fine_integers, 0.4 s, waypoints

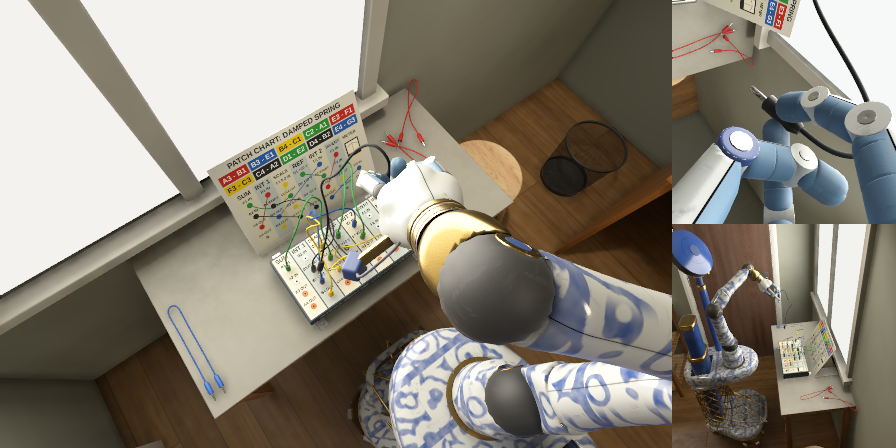R 415 47 550, 67 -29 -69, 64 -26 72, 16, tips 0 28 102, 10 -2 142, -10 -1 143. Base. Camera 262 245 995, 30 -22 -93, -58 -82 1
41546,4716,54955,20018,13299,5620,1601,0,2809,10210,974,-236,14177,-990,-51,14324,0,0,0

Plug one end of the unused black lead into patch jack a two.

41548,4685,54957,20021,13300,5629,1408,0,2847,10184,-885,-282,13171,801,-236,13371,2,3313,-16
